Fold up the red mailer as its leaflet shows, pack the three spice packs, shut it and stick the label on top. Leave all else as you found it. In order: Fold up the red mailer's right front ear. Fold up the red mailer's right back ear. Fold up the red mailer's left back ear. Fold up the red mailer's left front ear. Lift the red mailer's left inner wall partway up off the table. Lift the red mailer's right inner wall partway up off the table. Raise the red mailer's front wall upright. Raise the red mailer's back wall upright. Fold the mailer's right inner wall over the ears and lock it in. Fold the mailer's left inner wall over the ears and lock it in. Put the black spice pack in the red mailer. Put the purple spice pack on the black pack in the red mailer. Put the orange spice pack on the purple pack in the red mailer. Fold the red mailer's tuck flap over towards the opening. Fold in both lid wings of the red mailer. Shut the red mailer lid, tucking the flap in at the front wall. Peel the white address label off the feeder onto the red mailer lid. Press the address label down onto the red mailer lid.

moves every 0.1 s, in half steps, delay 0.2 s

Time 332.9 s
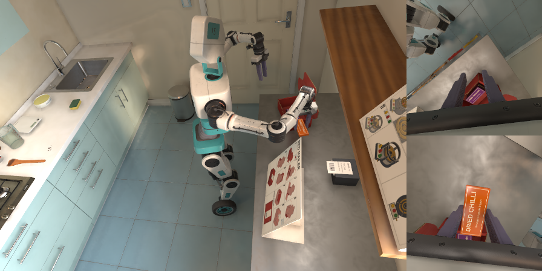C547 R594795513500600500400500494054e547732454 L553767603511598487565503576040e512728673

R507498609500498498500
R505502609
R504508605500498498500
R502516587
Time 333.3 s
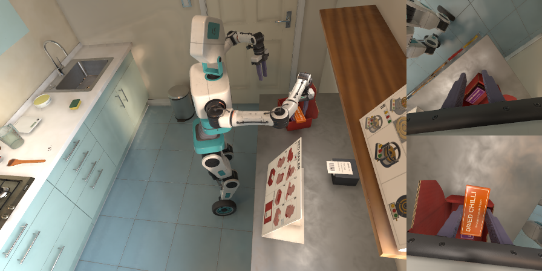C547 R595791536500600500400500493054e553729474 L553767603511598487565503576040e512728673

R498522564
R499518532
R499506508502500500500
R500500500
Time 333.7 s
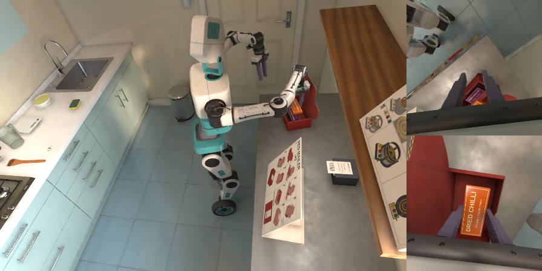C547 R595795555500600499400500492054e555731492 L553767603511598487565503576040e512728673

hold
R500506500e500494500 L504500498498494504500
R500536500 L527496493487470527500
R502566500 L554492487475444552500
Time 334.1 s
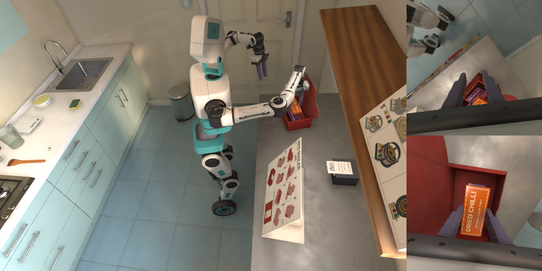C547 R595796556500600500400500492054e555732493 L553767603511598486565503576040e512728673

R502570500 L568490483470432563500
R500552500 L570486481470428563503
R498532500 L570484479470428561500
R500520500500498500518 L572482479470428561500
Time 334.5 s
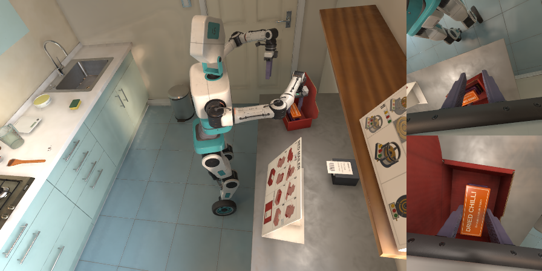C547 R595807556500600500400500492054e555737493 L563766600486594470528533590040e520729667

L576482479470428563500
R500502500500500500500 L580480480470428563500
L584480480472428562500
R500490500 L588480480472428562500e517518473
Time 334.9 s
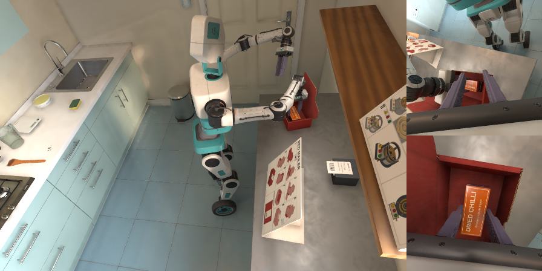C547 R595812557500600500400500491054e555739493 L579762596470571437458550576043e529733657

R500442498 L590480483470428561500e503522490
R499392492502500500497 L590480487470430561500e494534501
R501380466508500501500 L577482489475438552500e489544513
R504394436514500501500 L561486494480452538500
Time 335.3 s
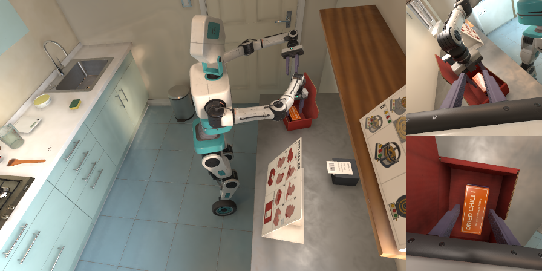C547 R595807556500600500400500491072e555737493 L599758592485541410408528528043e534737651

R505414410518500504500 L534492497488474521500
R506428396522500504492e475480383 L512496499
R507432392524500502500 L504500498500498500500
R514432395524500502490 L500500498
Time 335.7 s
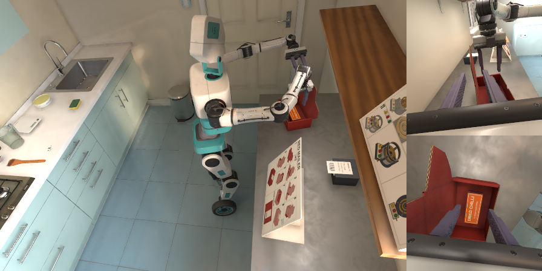C547 R596783544500600510400501491069e554727476 L611755591507526404400500492043e532744652

R546446418520500504500
R581462448518500504493
R592482481512500501500
R580496500506500501500
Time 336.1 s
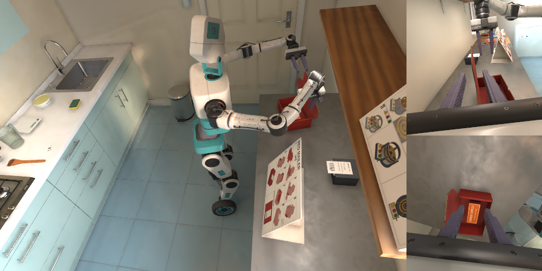C547 R602769521498596528400501492051e548725457 L611754590508526404400500492043e531744653

R546502506
R516502504
hold
hold
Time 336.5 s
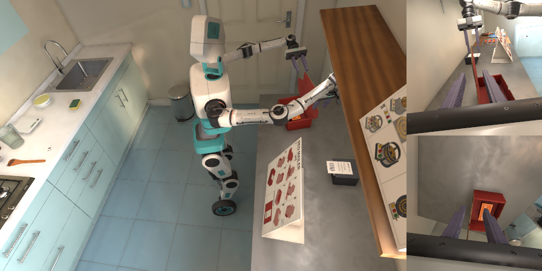C547 R617766519496594535400499491044e552723470 L612755591508526404400500491043e531744653

hold
hold
R500502500
hold
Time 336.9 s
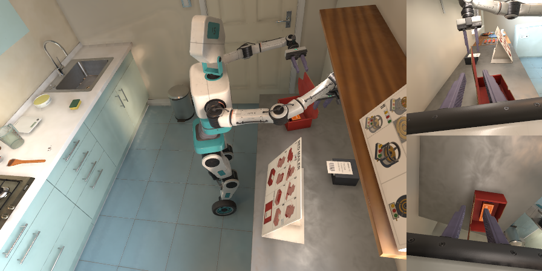C547 R618766519497594534400500491044e552723471 L612755590508526404400500492043e531744653

R500502502
hold
hold
R500500500
R499518508 L500504482
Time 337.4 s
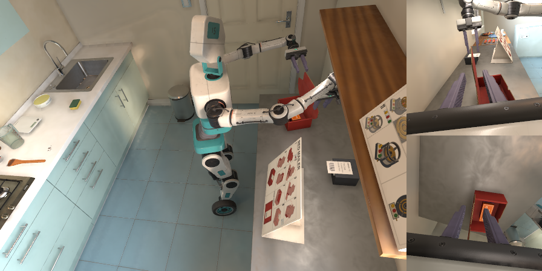C547 R618766519497594534400500491044e552723471 L612755590508526404400500492043e531744653

R496552520 L499514450
R494566523e497532486 L500520434
R496556520e499524492 L504516442
R499534514502500500460 L502508464500498500460
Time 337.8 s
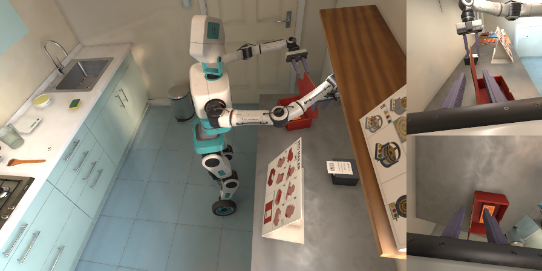C547 R617774522497594534400500491044e552726470 L612757583508526404400500492043e531746652

R499514508502500500460 L501502488500498500460
R500502502500500500460 L502500500500500500460
L500500500500500500461
R500500498
